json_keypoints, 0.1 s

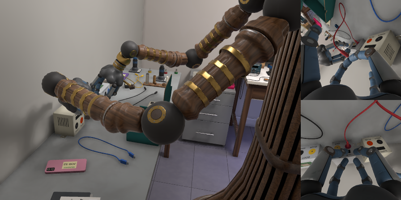R 746 -118 922, 50 13 -85, 64 61 47, 29, tips 0 -24 179, 24 0 178, 0 24 179, -25 0 179. L 744 41 974, -3 -82 -57, 2 57 -82, 0, tips 0 6 163, 118 0 176, 0 -8 163, -118 0 176. Base. Camera 330 1024 1465, 13 -90 -42, -99 -16 5
{"right": {"points": [685.6, -133.7, 1025.0, 730.3, -132.9, 911.0, 761.5, -102.8, 933.9], "thumb": [0.0, -24.3, 179.0], "index": [23.9, 0.2, 178.4], "middle": [0.0, 24.4, 178.9], "ring": [-25.0, -0.1, 179.1]}, "left": {"points": [747.2, 139.0, 1042.4, 744.1, 46.4, 965.5, 743.6, 35.0, 981.9], "thumb": [0.0, 6.4, 163.1], "index": [118.2, -0.1, 175.7], "middle": [-0.4, -7.9, 163.2], "ring": [-118.1, 0.0, 175.5]}, "base": [0.0, 0.0, 0.000]}

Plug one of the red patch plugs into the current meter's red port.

{"right": {"points": [684.8, -134.9, 1024.7, 729.9, -131.7, 911.0, 760.3, -102.1, 934.2], "thumb": [0.0, -23.9, 178.4], "index": [23.9, 0.7, 178.5], "middle": [0.1, 24.2, 178.9], "ring": [-24.6, -0.2, 178.9]}, "left": {"points": [745.9, 139.8, 1040.8, 743.2, 45.8, 965.6, 742.9, 34.7, 982.2], "thumb": [0.0, -7.6, 150.1], "index": [122.2, -0.1, 173.7], "middle": [0.6, 15.1, 141.2], "ring": [-121.2, 0.0, 174.2]}, "base": [-0.1, 0.0, 0.000]}
